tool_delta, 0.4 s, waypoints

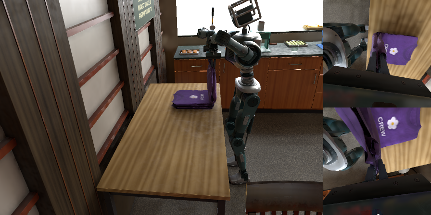R 360 655 2071, -1 100 0, -98 -1 21, 9. L 350 655 1873, 0 100 0, -97 0 25, 8. Base. Camera 1811, -3 46 89, 100 7 0

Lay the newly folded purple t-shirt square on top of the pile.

R501600599486501503497 L511621598500501489497
